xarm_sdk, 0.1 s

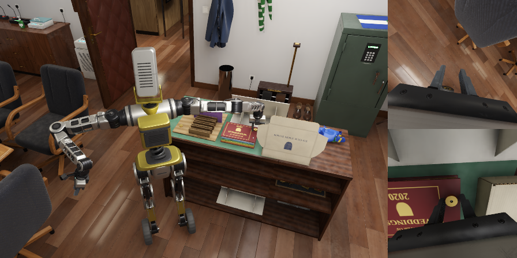R 97 -743 874, -1 0 -100, -41 -91 0, 35. L -210 486 970, 5 46 -89, 99 8 9, 33. Base. Camera -1320 79 2170, 76 -19 -63, -26 -97 -2
right.set_servo_cartesian([96.6, -742.9, 873.7, 179.9, 0.3, -24.3])
right.set_gripper_position(273)
left.set_servo_cartesian([-210.0, 485.5, 970.2, 174.0, -27.0, 97.3])
left.set_gripper_position(259)
base.move(0.0, 0.0, 0.0)

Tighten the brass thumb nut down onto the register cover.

right.set_servo_cartesian([99.7, -742.5, 870.7, 180.0, 0.0, -27.0])
right.set_gripper_position(313)
left.set_servo_cartesian([-209.7, 484.8, 970.6, 174.0, -27.1, 97.2])
base.move(-0.1, 0.0, 0.0)
